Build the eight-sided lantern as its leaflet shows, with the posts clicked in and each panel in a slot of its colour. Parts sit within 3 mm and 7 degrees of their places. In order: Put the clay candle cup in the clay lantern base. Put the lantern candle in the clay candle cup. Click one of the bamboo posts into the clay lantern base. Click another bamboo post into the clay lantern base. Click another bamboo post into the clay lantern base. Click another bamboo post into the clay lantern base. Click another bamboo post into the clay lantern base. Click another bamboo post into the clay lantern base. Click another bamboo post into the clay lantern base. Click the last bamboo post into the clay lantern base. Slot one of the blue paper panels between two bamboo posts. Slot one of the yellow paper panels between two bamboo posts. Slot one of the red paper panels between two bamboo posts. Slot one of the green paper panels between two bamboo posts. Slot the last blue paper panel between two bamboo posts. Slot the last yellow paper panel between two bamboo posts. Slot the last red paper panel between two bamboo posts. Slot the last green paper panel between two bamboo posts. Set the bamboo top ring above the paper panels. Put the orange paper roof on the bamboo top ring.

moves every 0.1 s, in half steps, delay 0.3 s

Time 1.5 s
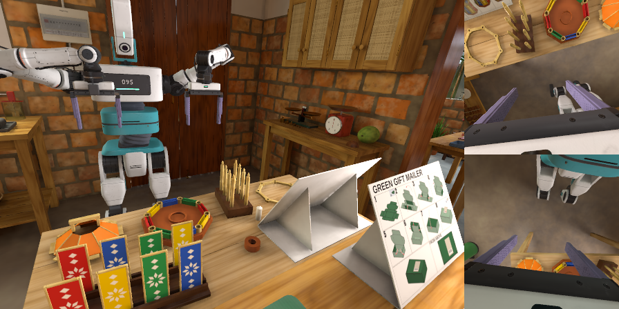C520 R373562476500600500592500539128e301506459 L473559503500600500408500461128e490483576

hold
B500500503
B500500512
B500500524
B500500536
R503500501 L503500501 B500500547
B500500556
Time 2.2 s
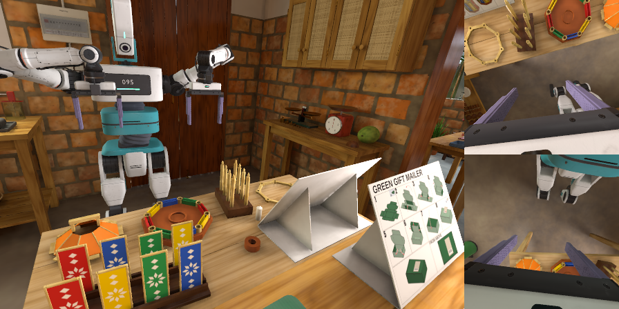C520 R377562476500600500591500542128e305506457 L475559507500600500409500458128e489483581

L501500502 B500500563
B500500569
L501500502 B500500573
B500500575
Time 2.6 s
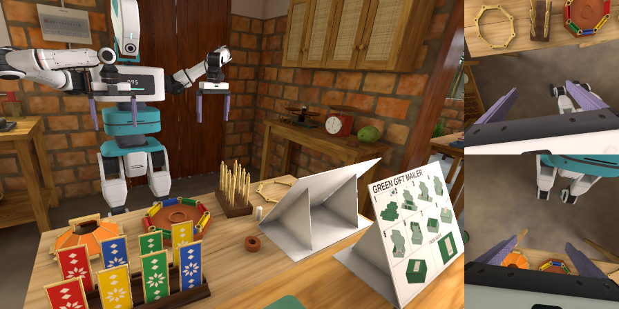C520 R395562480500600500581500559128e325506448 L485559530500600500419500441128e486483602

B500500574
B500500572
B500500568
B500500563
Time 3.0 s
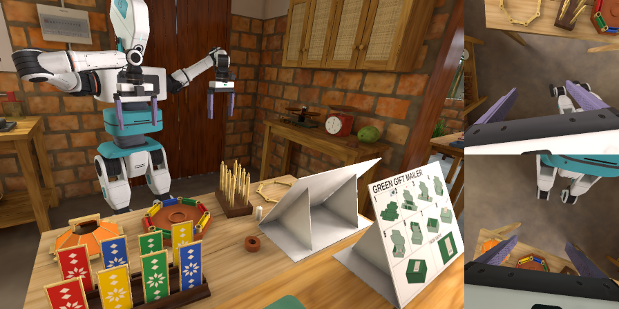C520 R414562490500600500565500576128e353506442 L490559560500600500435500424128e475483629

B500500555
B500500546
L499500498 B500500535
B500500524
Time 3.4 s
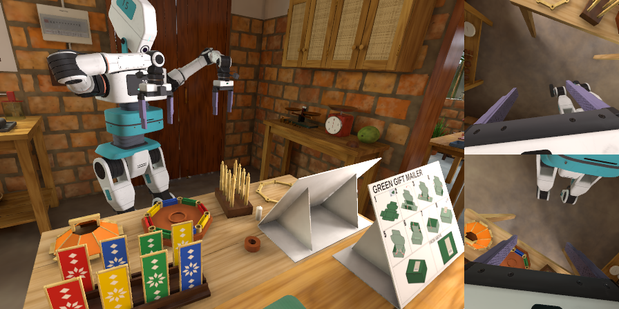C520 R427562499500600500551500586128e378506443 L490559581500600500449500414128e461483650

L499500498 B500500512
R499500498 L499500498 B504500503
B514500499
L503500497 B528500499
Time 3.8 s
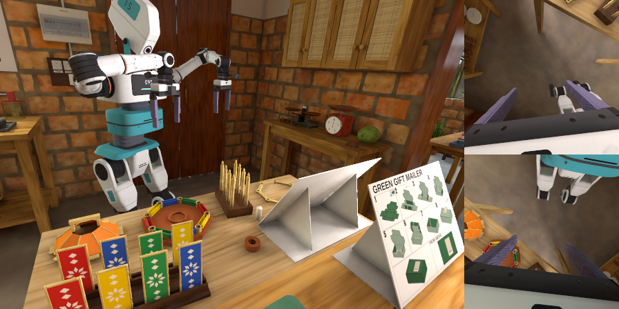C520 R432562505500600500544500590128e388506444 L489559591500600500456500410128e454483657

B541500500
B550500500
L502502499 B556500500
B559500500
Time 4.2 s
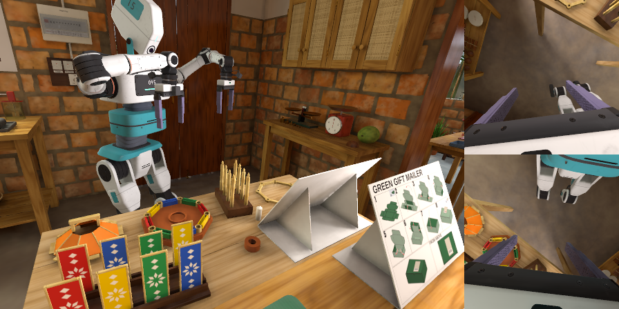C520 R444562498500600500544500590128e398506439 L501559584500600500456500410128e464483651

B558500501
B553500501
B545500500
B534500500
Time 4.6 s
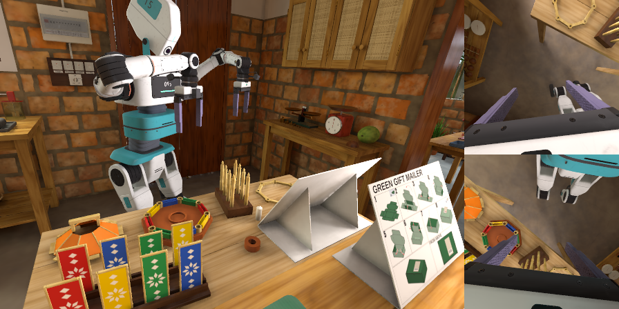C520 R468562486500600500544500590128e421506428 L525559573500600500456500410128e487483640

B521500500
B508500500
hold
hold
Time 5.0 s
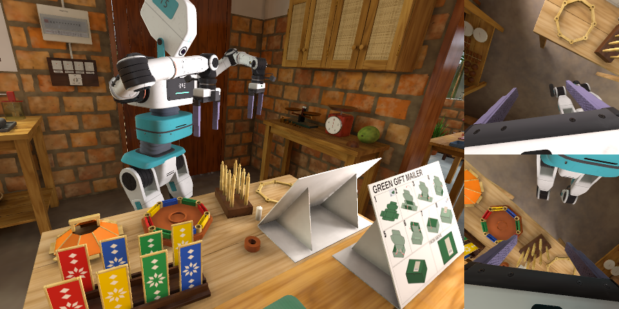C520 R480563480500600500544500590128e436506421 L537559567500600500456500410128e502483633

hold
hold
hold
hold
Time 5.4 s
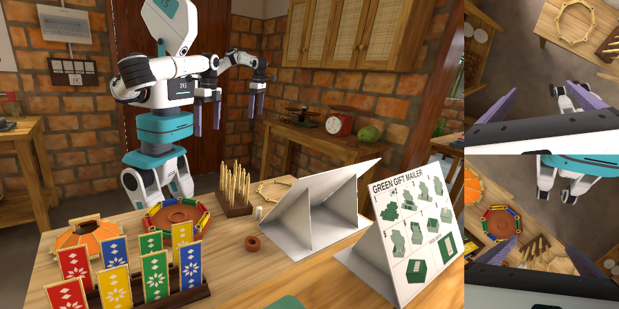C520 R480562481500600500544500590128e436506421 L536559567500600500456500410128e502483633

R498502494500508500460 L496502518
R496506487500516500460 L494504538
R492510482499524498460 L490506558
R492512475499532498500 L485508575
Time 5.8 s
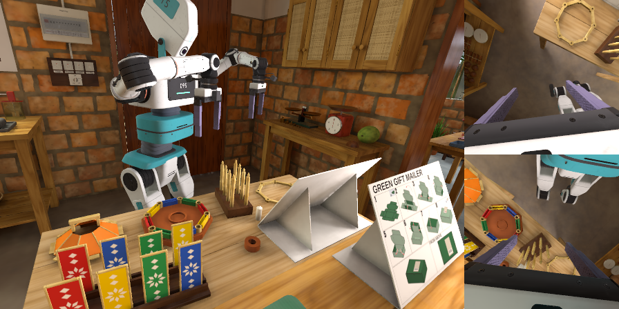C520 R479563480500600500548500588128e435506420 L536559570500600500456500410128e501484635

R490512472500536500463 L486510577
R490514472498536501500 L489508567
R492514471498536501500 L491506547
R492514471497536499500 L495504529
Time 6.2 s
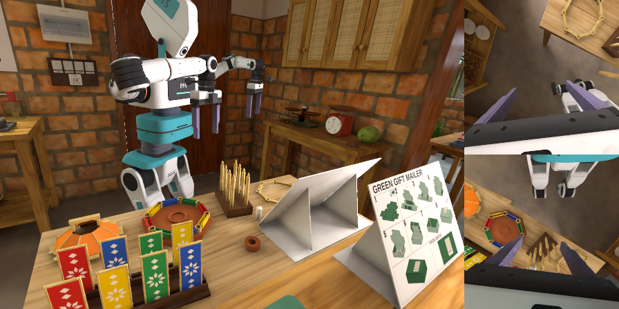C520 R478565475501600500565499576088e430508417 L533561583500600499456499410128e495494648

R492514471499536498500 L498502513
R493514473500536500500
R495514472498536501500e478502491
R495514472498536501500e478498492
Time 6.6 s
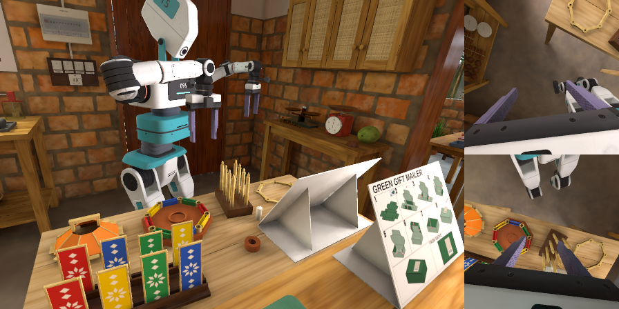C520 R476568469501600499584500554085e425510414 L532562591500600499456500410128e492501654

R494512475498536501500
R495512472497538499500
R495514472497538499500
R496514474498536501500
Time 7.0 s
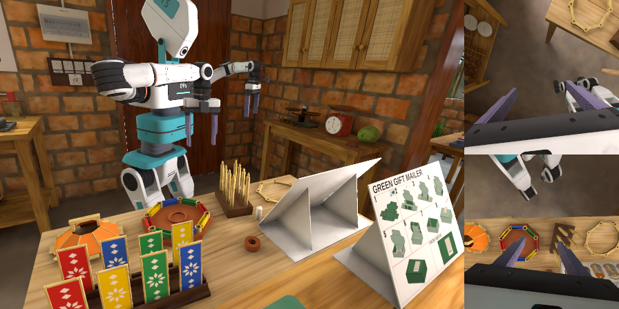C520 R475572462500600497597500525085e420510413 L532562591500600500456500410128e492500654

R498514475498536501500
R498514475498536501500
R498514475500536500500
R498512475499536498500
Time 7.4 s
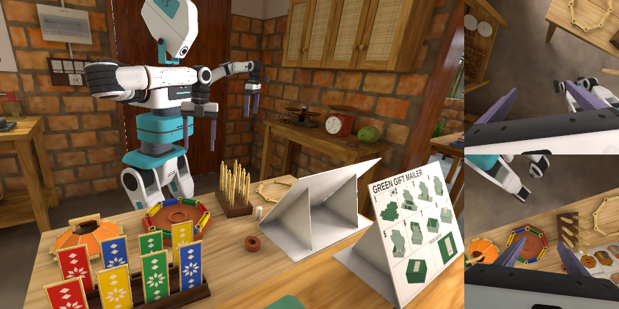C520 R474574457500600496600500500085e416512411 L532562591500600500456500410128e492500654

R498512475497536499500
R498514475498536501500
R498514475498536501500
R501514477498536501500e491496499
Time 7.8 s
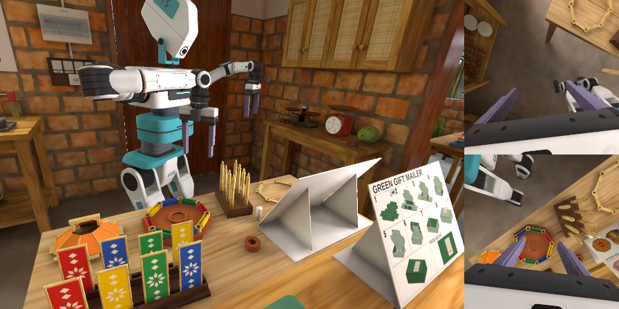C520 R474577451499600495596500472085e413514410 L532562591500600500456500410128e492500654

R501514478498536501500e496500499
R501512477498536501500e493504498
R501512477498536501500
R503512478498536501500
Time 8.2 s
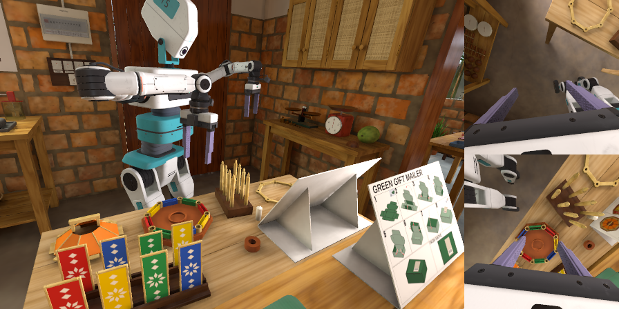C520 R474581445497600495582500443085e412514410 L532562591500600500456500410128e492500654

R503514478500536500500
R501514478500536500500
R503514478499538503500
R506514479499538503500
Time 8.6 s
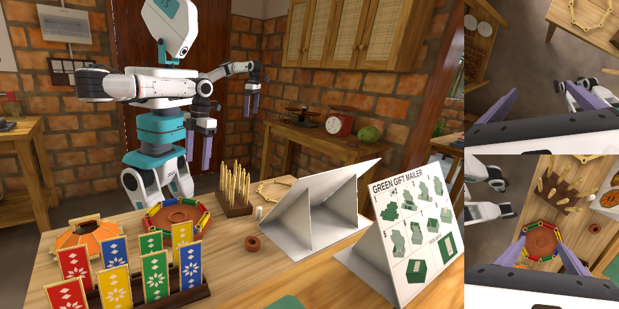C520 R474583441495600496565500424085e410516409 L532562591500600500456500410128e492500654

R506514481498536501500
R504514482498536501500
R504514482500536500500
R506512481500532500500
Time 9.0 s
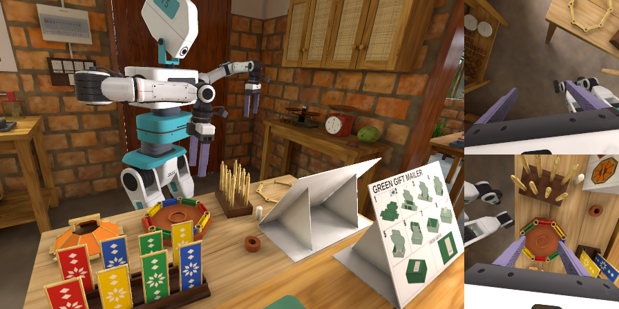C520 R475587435492600497537500407085e411517409 L532562591500600500456500410128e492500654

R504506488500520500500
R501502497
hold
hold
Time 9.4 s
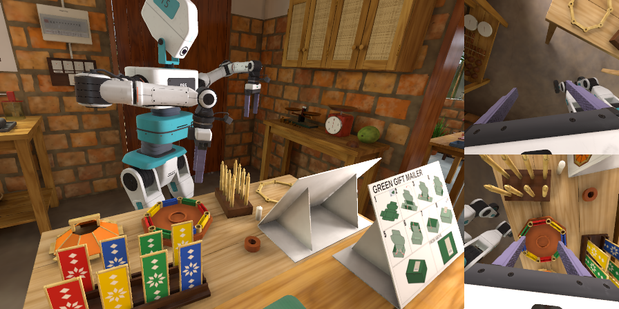C520 R476589432491600499518500402085e411518409 L532562591500600500456500410128e492500654

R504506492498516501500
R507512483499532503500e504498501 L498500501
R506514481501536502500e504500501
R509512482500536500500e504504501 L500500500
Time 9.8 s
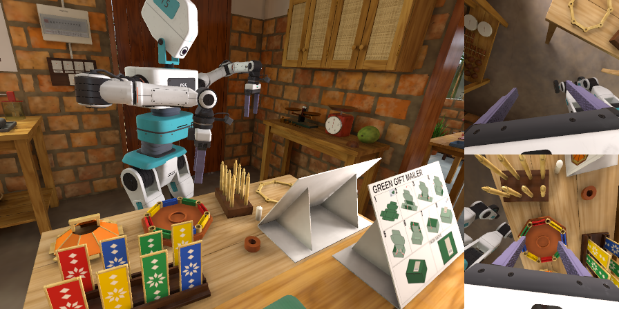C520 R476589432491600499513500401085e411518409 L532562591500600500456500410128e492500654

R509514482500536500500e504504501
R509514484501536502500
R511514484501538502500
R511514484500536500500
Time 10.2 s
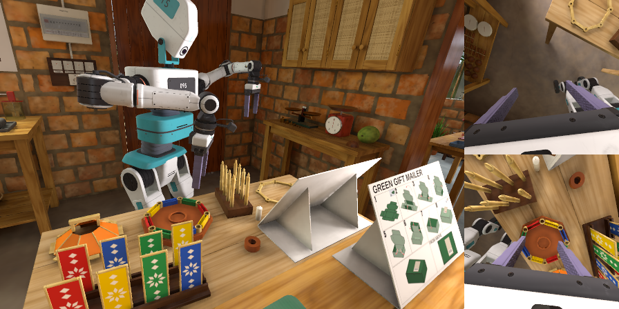C520 R478593428490599502485500401085e412519409 L532562591500600500456500410128e492500654

R511512484500536500500
R514512485500536500500
R514514485500536500500
R513514483499536503500
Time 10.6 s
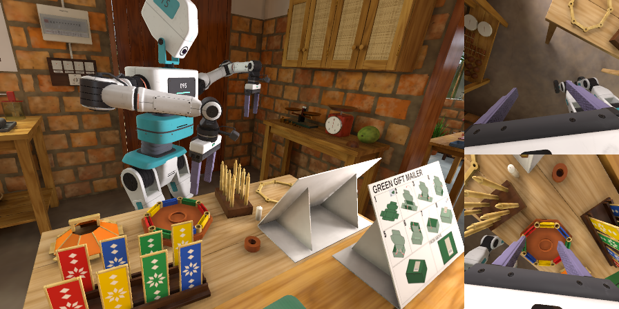C520 R481596424490599505457501410085e413520409 L532562591500600500456500410128e492500654

R514514485501536502500
R515514487500536500500
R516512484500536500500
R516512486500536500500
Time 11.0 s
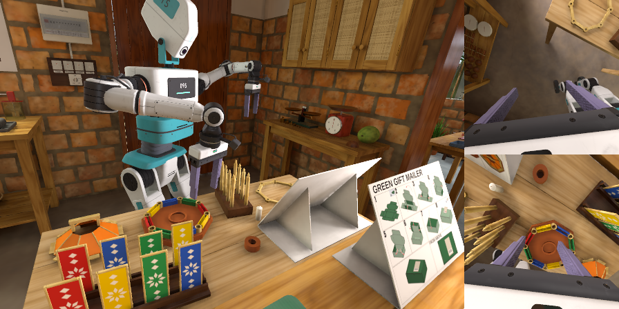C520 R484599421491599508434500425085e416522410 L532562591500600500456500410128e492500654

R516514486500538500500
R518514485500536500500
R518514485500536500500
R519514487500536500500e512500504
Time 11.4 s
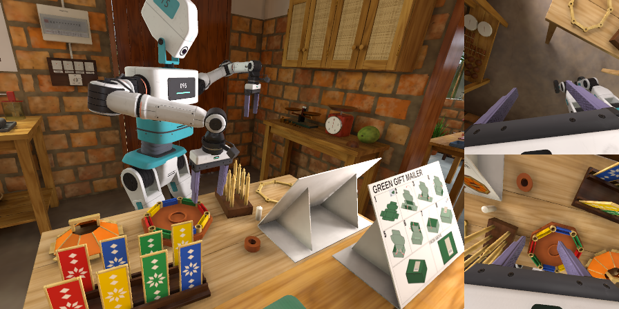C520 R487602417493599511415500448085e418523410 L532562591500600500456500410128e492500654

R519514487502536499500
R519512487502536499500
R519514487500536500500
R521512487500536500500
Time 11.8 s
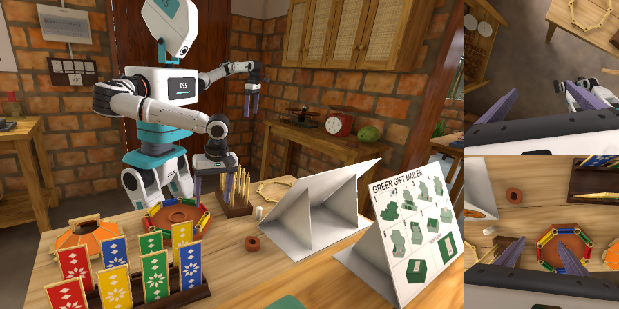C520 R492605414497599514403500477085e420524411 L532562591500600500456500410128e492500654

R523514486502536499500
R523514488502536499500
R523514488500538500500
R523514488500538500500
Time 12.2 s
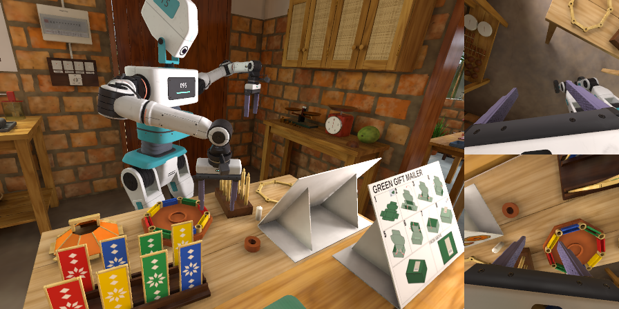C520 R496608411500599515400500502085e423526412 L532562591500600500456500410128e492500654

R523514488502536499500
R523512488502536499500
R526512489499536498500
R526514489499536498500
